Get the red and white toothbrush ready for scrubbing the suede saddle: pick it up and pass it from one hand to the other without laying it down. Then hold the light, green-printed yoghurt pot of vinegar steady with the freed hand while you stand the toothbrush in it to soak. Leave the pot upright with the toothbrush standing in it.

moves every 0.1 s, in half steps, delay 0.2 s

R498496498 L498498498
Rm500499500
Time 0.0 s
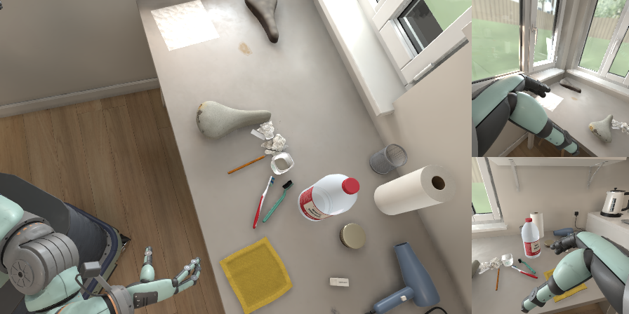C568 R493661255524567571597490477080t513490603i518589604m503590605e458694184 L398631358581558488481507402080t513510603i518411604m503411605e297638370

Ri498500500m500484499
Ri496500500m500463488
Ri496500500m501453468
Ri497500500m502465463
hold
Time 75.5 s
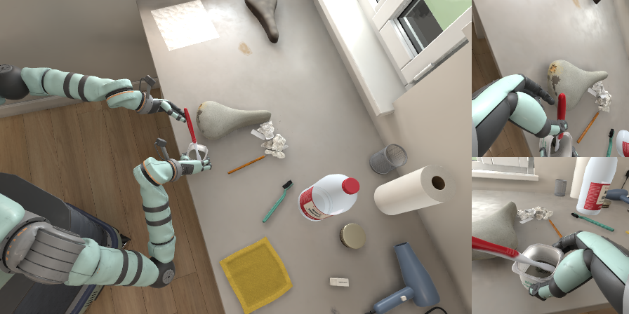C568 R503732333512577563598500481053t513507605i518573605m503573605e480738247 L492716359588520458488423438019t513483604i513438605m505464562e376695364

L498496496
Lt500497500i500502500
Lt500495500i500504500
hold
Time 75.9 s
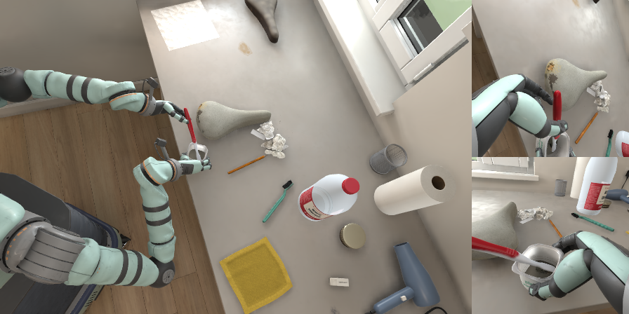C568 R502732333512577563598500481053t513507605i518573605m503573605e480738247 L493716358589520458488423438019t513483604i513438605m505464562e378695363

Lt500496500i500504500
Lt500496500i500504500
Li500504500
Lt500497500i500504500
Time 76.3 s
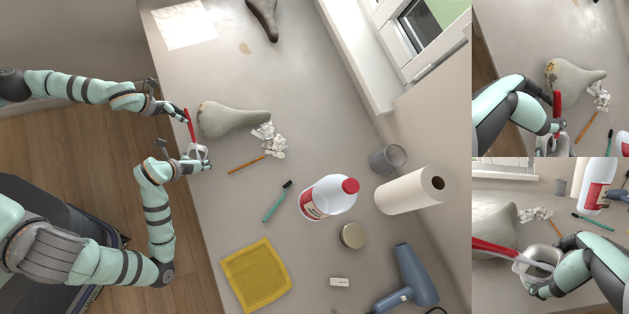C568 R502732333512577563598500481053t513507605i518573605m503573605e480738247 L494716358589520458488423438013t513478604i513442605m505464562e378695363

Lt500497500i500504500
Lt500496500i500504500
Lt500496500i500505500
Lt499496500i500505500
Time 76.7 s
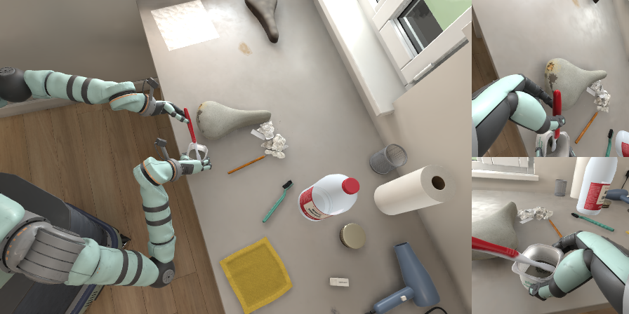C568 R503732333512577563598500481053t513507605i518573605m503573605e480738247 L494716358589520458488423438007t513475604i513447605m505464562e378695363

Lt499496500i500505500
Lt500498499i500503499
Lt501492497i501508496m500500498
Lt502486495i503514494m500500497
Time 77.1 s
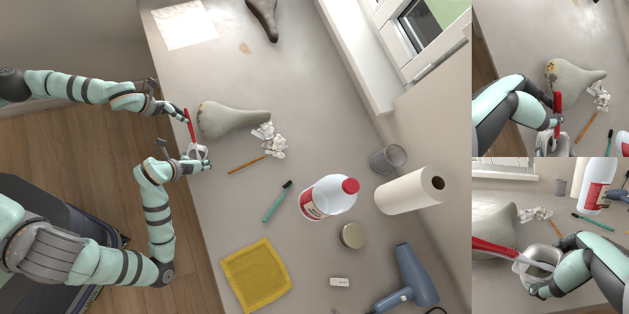C568 R503732333512577563598500481053t513507605i518573605m503573605e480738247 L493716358589520458488423438002t512472605i513451606m505464562e378695363

Lt502484494i503515494
Lm500500497
Lt502486495m500500497
hold
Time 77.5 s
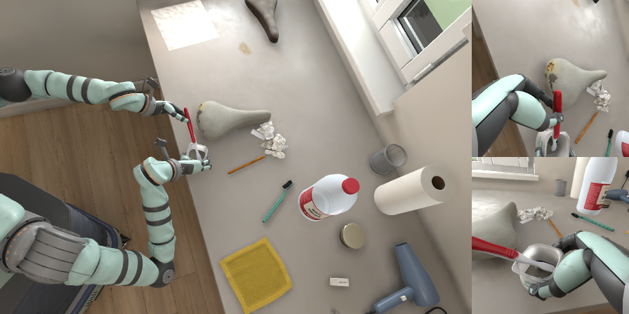C568 R503732333512577563598500481053t513507605i518573605m503573605e480738247 L494716358589520458488423438000t513470604i515452605m505463560e378695363

Lm500500497
hold
hold
L498492496504500502500t503487495m500500498
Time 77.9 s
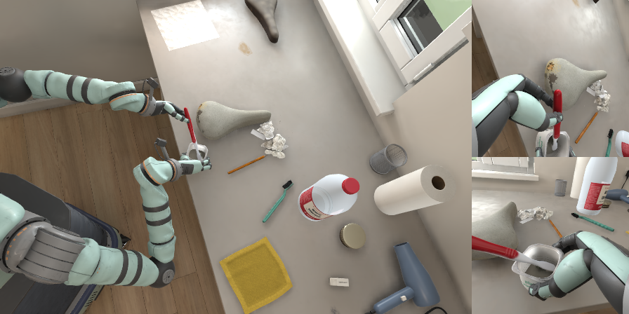C568 R503732333512577563598500481053t513507605i518573605m503573605e480738247 L494716358589520458488423438000t513469604i515452605m505463556e378695363

L498488494508502501500
R498496498500496500500 L499480488516502503500
R500496498500492500500t499505500m501500501 L501474484524504504500m500499499e514460495
R502496498500484498500 L503468480530508504500e514450495
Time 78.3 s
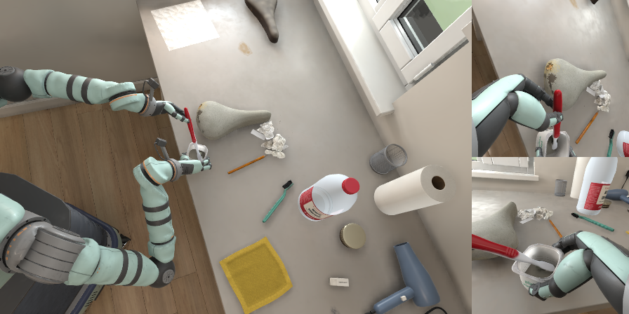C568 R503732333512577563598500481053t513507605i518573605m503573605e480738247 L494716357588522458488424436000t513469604i515452605m505463554e378694363

R502496498500474498500 L503468478534510502500e512458495
R502496498500468500500 L501472478534512500500
R504494500500464500500 L501474478534516498500
R504494500500462500500 L499476478532518496500
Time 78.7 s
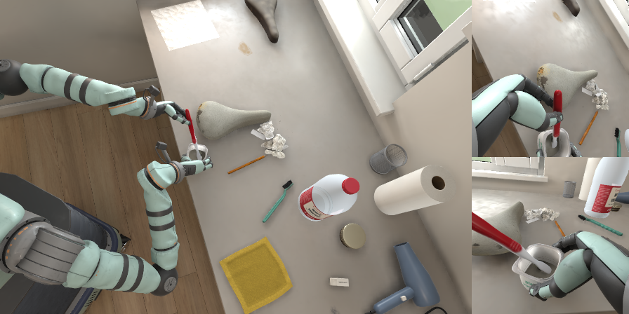C568 R503733333505577563600500493053t512507604i518573605m504574606e483733241 L495710354585533460486440421000t513469604i515452605m505462553e381684362

R504496500500462500500 L496480476530520494500
R504496500502462500500 L497484478528522492500
R504496500502462500500 L495488482525524488500t504487495i501515493
R504496502500462500500t501505500m499499499 L493490486523528486500
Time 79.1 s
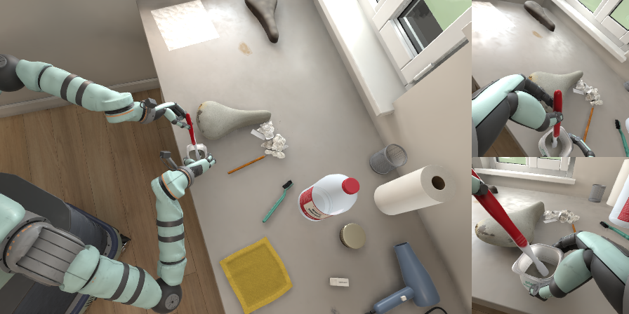C568 R504732333487577562598500521053t512507604i518573605m504574606e486726231 L495706349581541458474461412000t513469604i515452605m505462553e381680362

R502496502500464500500 L491492491521528485500
R502496502500464500500 L489496491517528483500
R502496502500462500500 L487498493515528481500
R502496502500462500500 L487498493515528481500
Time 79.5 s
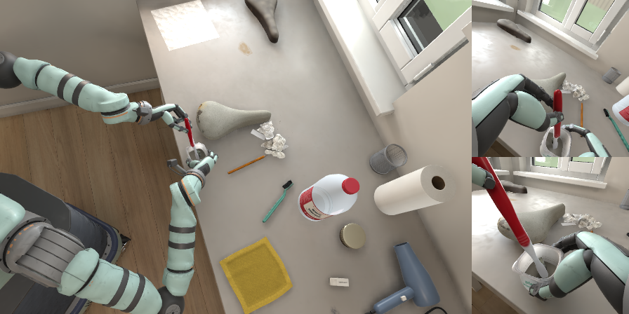C568 R504733334469577556588500548053t512507604i518573605m504573605e488719226 L494705345576542450453481414000t514470604i515452605m505462553e378681365

R504496502502462498500 L487498493517528483500
R502496504502462498500e511494521 L489498491519528485500
R500496504500462500500 L489498491521528485500
R500496504500462500500 L489496491521528485500
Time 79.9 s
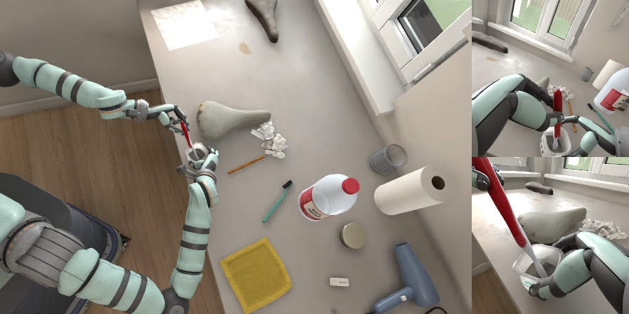C568 R505733334455577545570500571053t512507604i518573605m503573605e492714226 L492705344569539439434499424000t514470604i515452605m505462553e374685369

R502494504500464500500 L489496489521528487500
R500494504500464500500 L491496487523528488500
R500496504500462498500 L493496484523526490500
R498498504500462498500 L493496482526526492500
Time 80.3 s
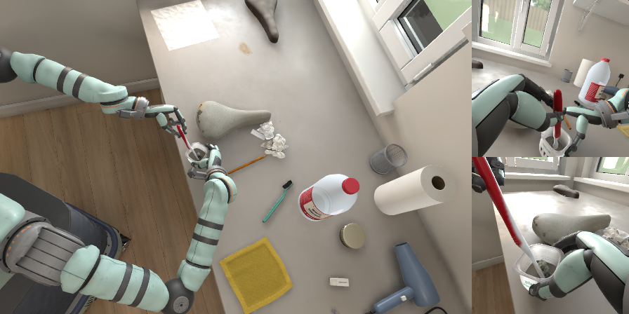C568 R505732335444577531548500588053t512507604i518573605m503573605e494713232 L490705342560543432421518441000t514470604i515452605m505462553e374681369

R498496504500462500500 L493496482526526494500
R498496504500464500500 L493494480526524494500
R498498506500464498500 L493496480526520494500
R498498504500468498500 L495502484522512493500
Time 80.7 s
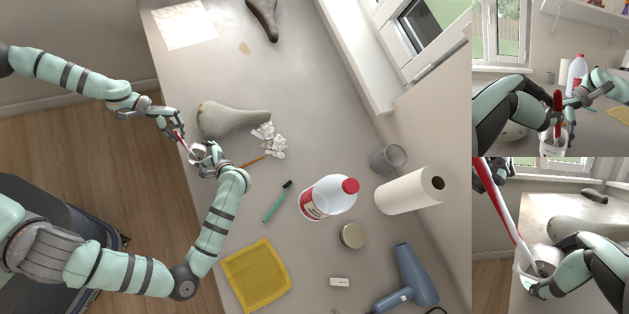C568 R506733335437577513520500598053t512507604i518573605m503573605e497712242 L489706338549552430413532463000t514470604i515452605m505462553e377671366

R498498502500474500500 L495508488514504493500t504486495
R496498502500484500500 L498504494
R496496500500490498500
L498496498
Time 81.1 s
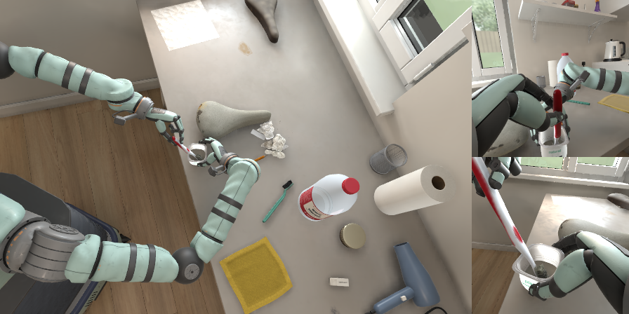C568 R506733336436577498496499600053t513507605i518573605m503573605e499711251 L489707335545561435412541478000t515470604i515453605m505462553e378670364

hold
hold
L494498500502502496500
L492500501505504492500
